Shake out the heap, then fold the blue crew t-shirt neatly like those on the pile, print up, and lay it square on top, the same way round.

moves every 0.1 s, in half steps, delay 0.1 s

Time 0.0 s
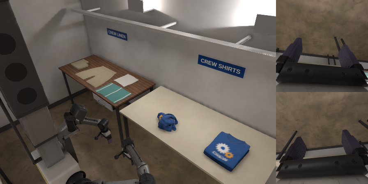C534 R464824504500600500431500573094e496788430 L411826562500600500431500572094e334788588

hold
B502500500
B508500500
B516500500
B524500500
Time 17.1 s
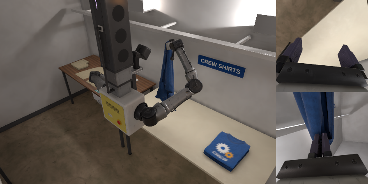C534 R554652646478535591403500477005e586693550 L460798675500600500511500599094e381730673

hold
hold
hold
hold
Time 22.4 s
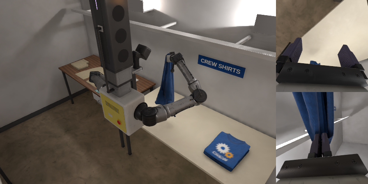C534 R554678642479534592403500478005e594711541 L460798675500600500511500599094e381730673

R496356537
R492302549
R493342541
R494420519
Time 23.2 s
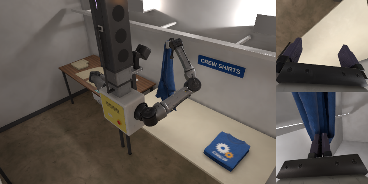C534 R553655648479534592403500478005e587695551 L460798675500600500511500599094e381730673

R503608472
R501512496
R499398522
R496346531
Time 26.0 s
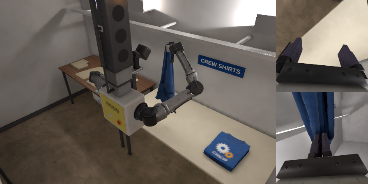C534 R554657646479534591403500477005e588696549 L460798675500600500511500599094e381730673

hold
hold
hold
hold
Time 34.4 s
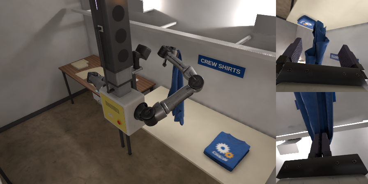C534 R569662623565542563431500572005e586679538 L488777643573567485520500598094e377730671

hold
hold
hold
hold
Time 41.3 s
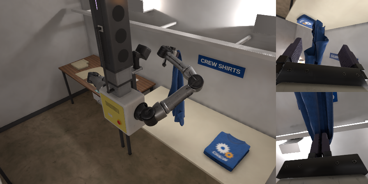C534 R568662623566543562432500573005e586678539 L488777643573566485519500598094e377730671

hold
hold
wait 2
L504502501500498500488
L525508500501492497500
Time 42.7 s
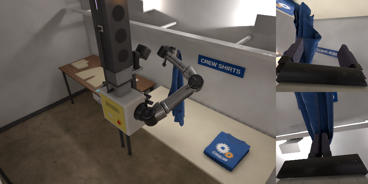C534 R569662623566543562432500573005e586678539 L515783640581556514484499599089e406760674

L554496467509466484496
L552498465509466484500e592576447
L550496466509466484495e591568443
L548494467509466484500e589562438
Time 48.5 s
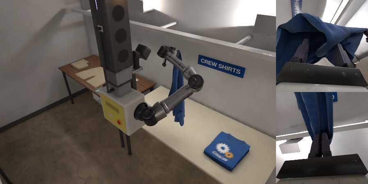C534 R569662623566543562432500573005e586678538 L562783632571438534444422473062e467774655

L517488507
L510494503
hold
hold
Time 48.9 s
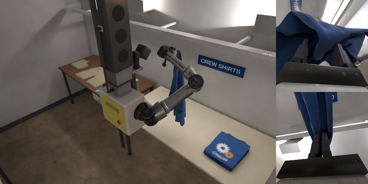C534 R569662623566543562432500573005e586678539 L565781633571438534444422473062e469773655

L498500501500500500490
L500500500500500500490
L500502500500500500490
hold
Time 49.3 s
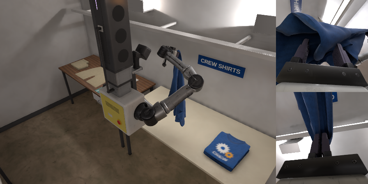C534 R569662623566543562432500573005e586678538 L565781633571438534444422473058e469773655

L500500500500500500490
L500500500500500500490e505494502
L500500500500500500490
L500498500500500500490
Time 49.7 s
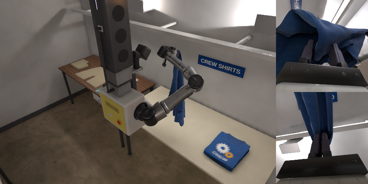C534 R569662623566543562432500573005e586678538 L565781633571438534444422473042e469773655

L500498500500500500490
L500500500500500500490
L500500500500500500490
L500500500500500500490
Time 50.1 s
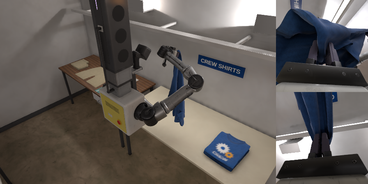C534 R569662623566543562432500573005e586678538 L565781633571438534444422473018e470772655

L500500500500500500493
L501500502500500500494
hold
L500500500
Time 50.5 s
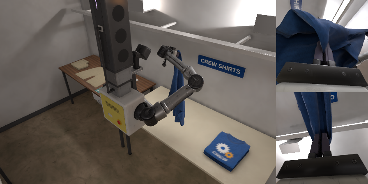C534 R569662623566543562432500573005e586678539 L565781633571438534444421473004e470772655

hold
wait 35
B497500500
B488500500
B475500500
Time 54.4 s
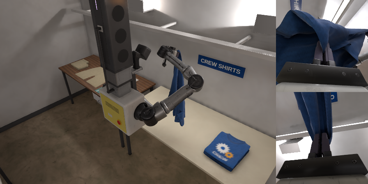C534 R568662622566543562432500573005e586678538 L564780632571438534444422473004e469772655

B461500500
B450500500
B442500501
B437501501
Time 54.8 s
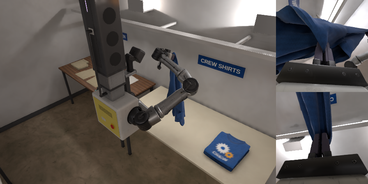C534 R556662611566543562432500573005e575678528 L552781621571438534444422473004e459772645

B434501501
B436500500
B440500500
L503498501 B446501500
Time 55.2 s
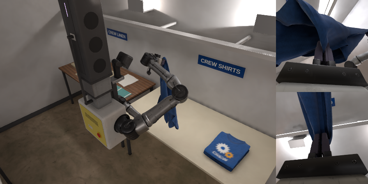C534 R536662592566543562432500573005e555678510 L532781602571438534444421473004e439772626

B455501500
B466500500
B479500500
hold
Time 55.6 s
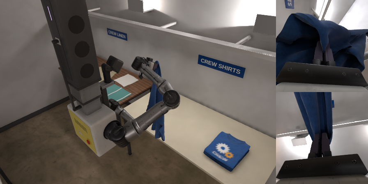C534 R523662580566543562432500573005e541678497 L519781590571438534444421473004e424772613

hold
hold
hold
hold
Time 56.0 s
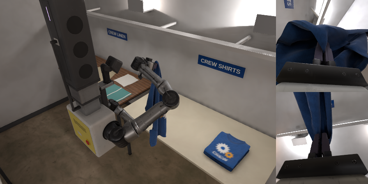C534 R522662580566543562432500573005e540678495 L518781590571438534444422473004e423772612

hold
hold
hold
hold
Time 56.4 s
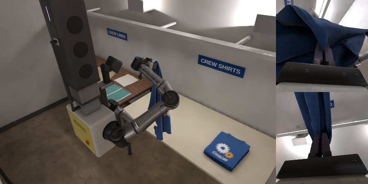C534 R522662580566543562432500573005e540678495 L518781590571438534444421473004e423772612

hold
hold
hold
hold
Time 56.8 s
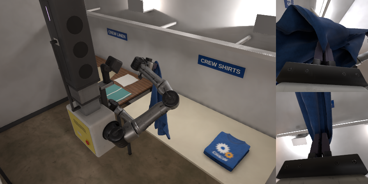C534 R522662580566543562432500573005e540678495 L518781590571438534444421473004e423772611

hold
hold
hold
hold
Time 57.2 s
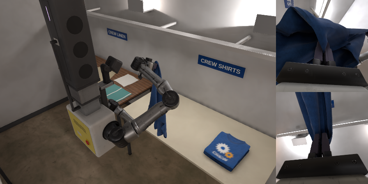C534 R522662580566543562432500573005e540678495 L518781590571438534444421473004e423772611

hold
hold
Le482524491
Le464548481
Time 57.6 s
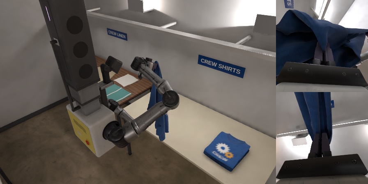C534 R522662580566543562432500573005e540678495 L518781590571438534444422473004e423772611

Le459556472
Le461554467
Le464552464
Le465552459
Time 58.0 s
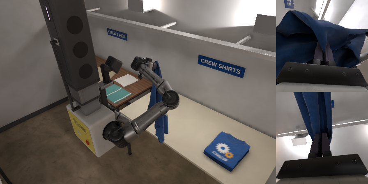C534 R522662580566543562432500573005e540678495 L518780590571438534444421473004e416783606

Le470548455
Le473546452
Le476542449
Le479540446
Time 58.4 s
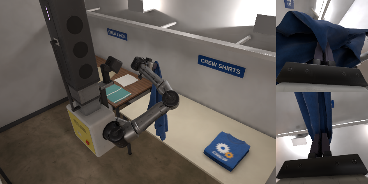C534 R522662580566543562432500573005e540678495 L518781590571438534444421473004e409793597

Le482536443
Le486534441
R502500499500500500500 L499500503498502501500e487528450
R504502499498496501500 L494502508490504501500
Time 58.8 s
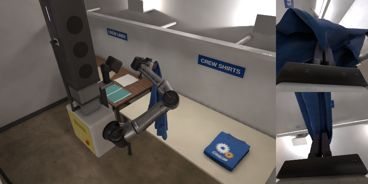C534 R522662580566543562432500573005e540678495 L518781590571438534444421473004e405801585

R507504496496492501500 L490500514482506504500
R509508495495488504500 L488500519477510506500
R511514494493486504500 L487500524473512507500
R512520492493484504500 L484500527468512507500
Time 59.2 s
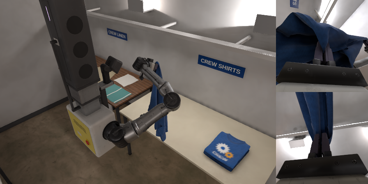C534 R524664579561546565427501568005e541680493 L516781593575445538446417487004e401803582

R514524491493484504500 L482500527467512507500
R514528491491484505500 L481498525467514509500
R516532490491484503500 L480496528467514509500
R515534488491482503500 L480496528467512507500
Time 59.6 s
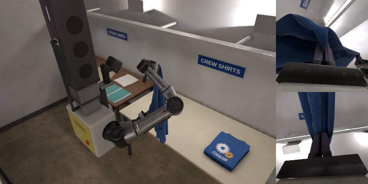C534 R526669577551552568419502559005e545685489 L512781598582460541451414512004e394805581

R515538488491482505500 L477496527467512507500
R515540488493484504500 L477492527468512507500
R514544487493484504500 L476490529468514507500
R516548486491484505500 L476490529467514507500
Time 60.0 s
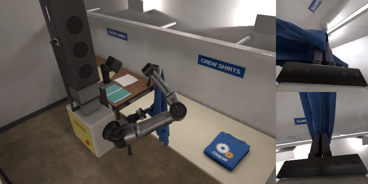C534 R530677574541557571413503549005e548692484 L508779604587474542458417537004e388806579

R516550486491484505500e515534465 L476490529467514509500
R516552486491482505500e514534466 L474490530467514509500
R516554486493482504500e513538464 L474488530467514509500
R518554485493484504500 L474490528467514507500
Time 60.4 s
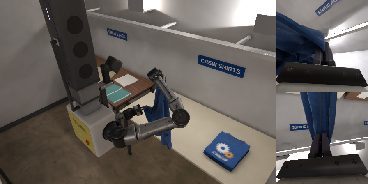C534 R533688571530563571407502537005e552699477 L502777610592489537467427560004e381800595

R516556484491484505500 L474488528467514507500
R517556481491482503500 L472486529467514509500
R518558483491482503500 L471484531467514509500
R518560483491482503500 L471486531468512511500
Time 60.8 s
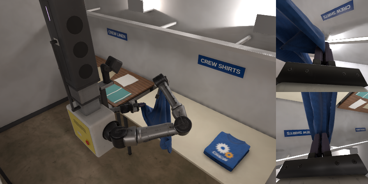C534 R536699568521568571404501527005e554708470 L497775615595501530477440576004e373789610

R517562481489480504500 L471484531471512514500
R516566480485474501500 L470478529473512520500
R518574479485472499500 L467472533474512524500
R520582478482470498500 L465468533477512525500
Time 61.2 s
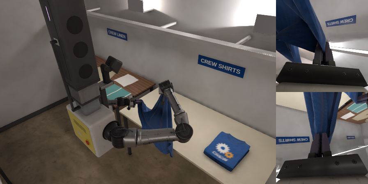C534 R540714564507575566400502509005e555715464 L490770623596519518491458590004e366773623

R520588478482470498500e499532473 L462462532477514525500
R521596476482470498500e498530469 L460456533475514526500
R521600474483472500500 L461454535475512526500
R521600474483472500500 L461452535477512525500
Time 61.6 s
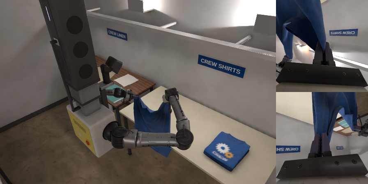C534 R544733559495582556401503487005e554723458 L482762630592538505506474596004e359748635

R519600476484472497500 L462452530478512522500
R519598476484474497500 L462448530478510522500
R517592477487476498500 L465452527479510520500
R517576481489480499500 L471458521482510517500
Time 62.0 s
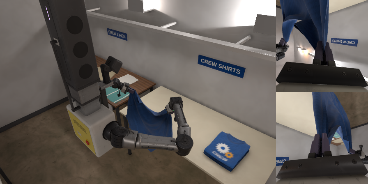C534 R548752555487588546405502470005e553730454 L475753636586551493514489598004e354730638

R512554485491486499500 L479470513487506513500
R506528494 L488484508494504506500
R501508497
L500500500498500501500
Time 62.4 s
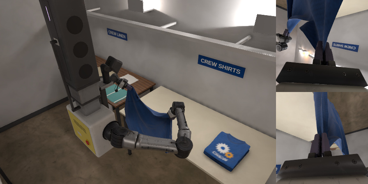C534 R550764552483590539408500460005e553734453 L470747639580557484520500598004e352727637

hold
hold
R500500500500498500500
hold
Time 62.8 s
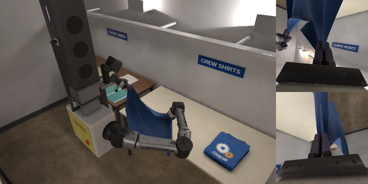C534 R550764552483591539408500461005e553734453 L470747639580557483520500598004e352727637

hold
hold
hold
hold
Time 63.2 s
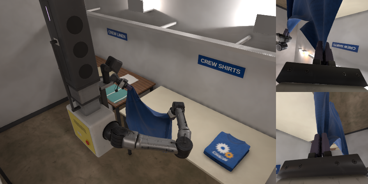C534 R550764552483591539408500460005e553734453 L470747639580557484520500598004e352727637

hold
hold
hold
hold
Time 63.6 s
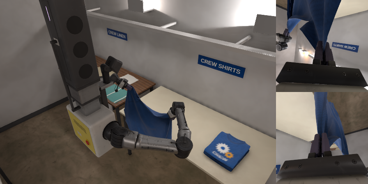C534 R550764552483591539408500460005e553734453 L470747639580557484520500598004e352727637

hold
hold
hold
hold
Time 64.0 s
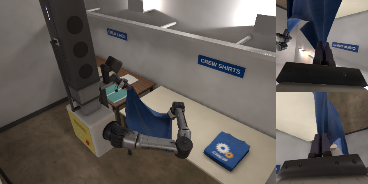C534 R550764552483591539408500460005e553734453 L470747639580557484520500598004e352727637

hold
hold
hold
hold
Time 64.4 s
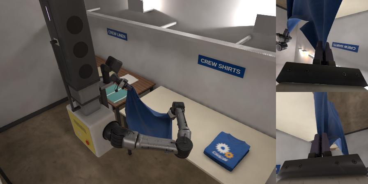C534 R550764552483591539408500460005e553734453 L470747639580557484520500598004e352727637

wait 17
R502510499 L499500503
R505522496 L497500503
R505528496 L495500504
R505526496 L495500504
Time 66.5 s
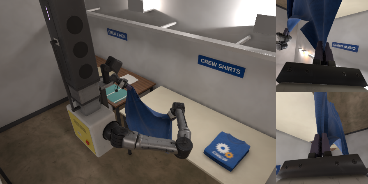C534 R551765552483591539408500460005e552735453 L470747639580557484520500598004e352727637

R504526494e498504494 L498500505
R505540496e497506492 L498514507
R513602508 L509586514
R519658519 L517654518
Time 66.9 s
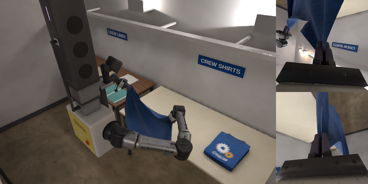C534 R552773550483591539408500460005e552737451 L469748640580557484520500598004e351727637

R513626513 L514626510
R503532501 L503532501e504504501
R488396485 L485396488
R471310472e516420467 L470312474
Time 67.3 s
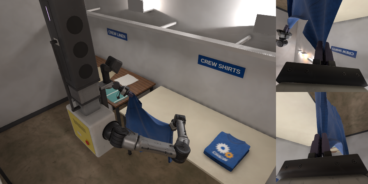C534 R554794553483591539408500460005e550746454 L471768642580557483520500598004e354735637

R477346476e512432475 L473348477
R491456492 L492458490
R512600515 L517600513
R529686530 L531686529e535564503
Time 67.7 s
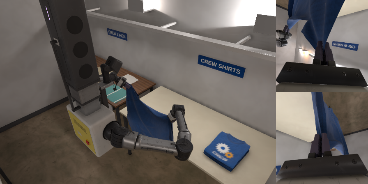C534 R551769549484591539408501460005e552735450 L467743639580557484520500598004e349725637

R522654522 L524654521
R508548506 L506548506
R496418493 L492420494
R484344484e515432476 L482348485
